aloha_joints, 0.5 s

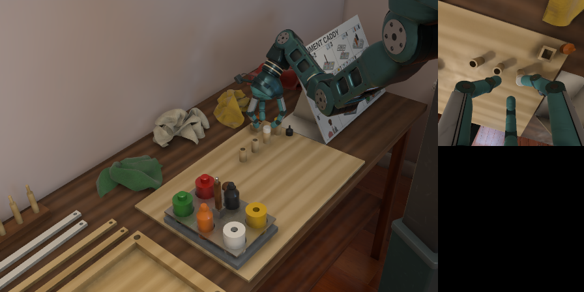R joints 2 37 68 48 -112 91, 550 72 102, -3 9 -100, 23 -97 -9, 42, tips 0 -29 153, 26 15 153, -26 15 153. Torso joints 710. Base. Camera -532 614 887, 76 -28 -59, -37 -93 -5
[0.034, 0.640, 1.192, 0.829, -1.950, 1.585, 0.29, 0.000, -0.029, 0.153, 0.026, 0.015, 0.153, -0.026, 0.015, 0.153, 0.710, 0.000, 0.000, 0.000]

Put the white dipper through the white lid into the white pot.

[0.028, 0.660, 1.138, 0.726, -1.917, 1.529, 0.29, 0.000, -0.029, 0.153, 0.025, 0.014, 0.153, -0.026, 0.016, 0.152, 0.710, 0.000, 0.000, 0.000]
